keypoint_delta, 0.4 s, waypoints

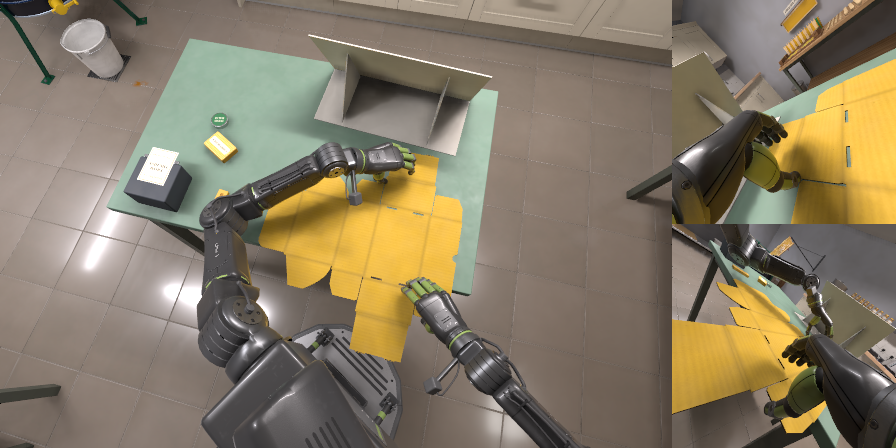R 151 885 109, -19 93 32, -47 -37 80, 75, tips 15 2 125, 21 92 125, 4 91 125, -12 92 122, -28 93 108. L 125 880 450, 35 93 10, -90 37 -25, 56, tips 14 -11 125, 21 -83 125, 4 -83 125, -13 -83 122, -27 -84 109. Base. Camera 909, -4 94 34, 100 4 0

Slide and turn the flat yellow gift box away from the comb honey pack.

R506500495498498503501502495t500499500m500499500r500500500l500500500 L531503499502500500502500501t502500500i500500500m500500500r500500500 B500500500
